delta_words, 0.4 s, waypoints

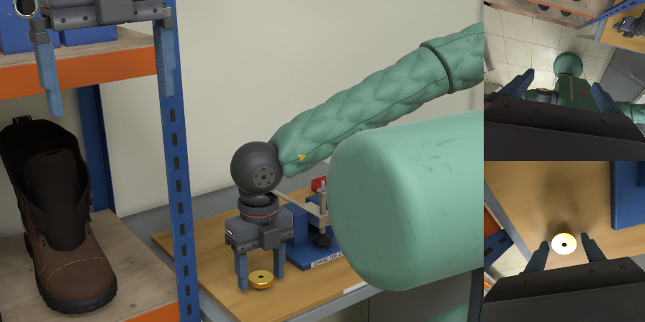R 11 571 899, 0 100 0, 88 0 48, 62. L -141 153 600, 0 100 0, 86 0 52, 110. Base. Camera 1515, -1 36 93, 100 4 0

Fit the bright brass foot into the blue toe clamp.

R right 1 tipaway 0 close 40 L near 1 B500500500
